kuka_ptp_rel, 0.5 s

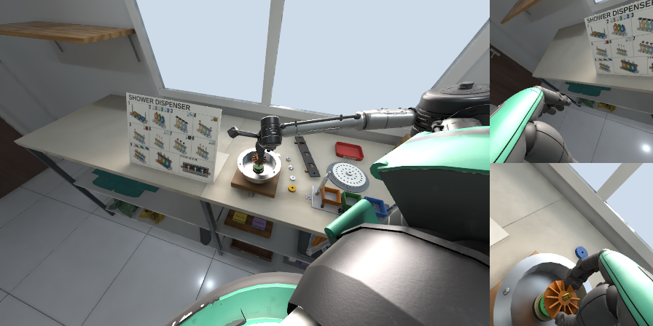R joints 89 78 -107 125 38 -77 99, 430 -339 120, 3 -1 -100, 77 -63 3, 37, tips 14 19 124, 24 69 126, 7 73 125, -9 40 60, -21 39 54. L joints 89 66 -53 133 79 -100 60, 381 196 391, 0 0 -100, -100 0 0, 96, tips 15 12 123, 21 -106 124, 4 -106 125, -13 -107 122, -28 -104 102. Torso joints 358. Base. Head -32 45. Camera 82 -44 556, 58 -37 -72, -53 -85 2

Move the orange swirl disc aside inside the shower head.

R: PTP_REL {A1 5.84, A2 -6.69, A3 1.66, A4 0.10, A5 6.79, A6 -7.20, A7 1.15}
R: GRIP(22.0)
R: SET_thumb({thumb_x -0.5, thumb_y -3.0, thumb_z -0.1})
R: SET_index({index_x 0.2, index_y 0.2, index_z -0.4})
R: SET_ring({ring_x -0.9, ring_y 1.4, ring_z -1.7})
R: SET_little({little_x -0.6, little_y 1.0, little_z -2.5})
L: PTP_REL {A1 0.09, A2 -0.25, A3 -0.05, A4 -0.29, A5 -0.06, A6 -0.11, A7 -0.09}
SET_torso({t1 -0.8})
